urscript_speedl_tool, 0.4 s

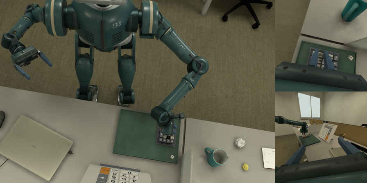R -350 1101 599, 74 7 -67, -64 -25 -73, 110. L 307 1310 399, 52 85 -8, -14 -1 -99, 19. Base. Camera 2117, 8 90 42, 100 -9 0

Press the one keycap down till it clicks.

speedl(in_tool([0.000, 0.000, 0.000, 0.00, 0.00, 0.00]), a=5) # right
rq_move(0) # right
speedl(in_tool([0.001, 0.000, -0.002, 0.00, 0.00, 0.00]), a=5) # left
rq_move(255) # left
set_base([0.000, 0.000, 0.000])
